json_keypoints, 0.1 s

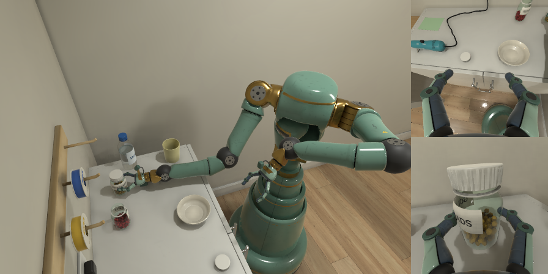R 476 -555 45, 60 -80 -9, -80 -60 0, 47, tips 0 -30 96, 0 28 96. L 416 -74 191, 64 -41 -65, -63 -77 -13, 68, tips 0 39 96, 0 -39 97. Camera 932 6 842, -69 -31 -66, -42 91 1
{"right": {"points": [404.6, -459.6, 55.8, 503.1, -535.1, 45.1, 449.4, -575.4, 45.1], "thumb": [0.0, -29.8, 95.8], "index": [0.0, 28.3, 96.4]}, "left": {"points": [340.0, -24.7, 268.8, 388.9, -108.1, 185.3, 443.9, -40.8, 196.3], "thumb": [0.0, 39.3, 95.9], "index": [0.0, -39.2, 96.7]}}

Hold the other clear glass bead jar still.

{"right": {"points": [402.4, -457.6, 90.0, 496.8, -535.6, 79.9, 455.4, -567.9, 80.0], "thumb": [0.0, 7.5, 79.6], "index": [0.0, -19.1, 66.5]}, "left": {"points": [340.1, -25.0, 268.8, 389.0, -108.4, 185.3, 444.0, -41.1, 196.3], "thumb": [0.0, 39.5, 95.8], "index": [0.0, -39.5, 96.6]}}
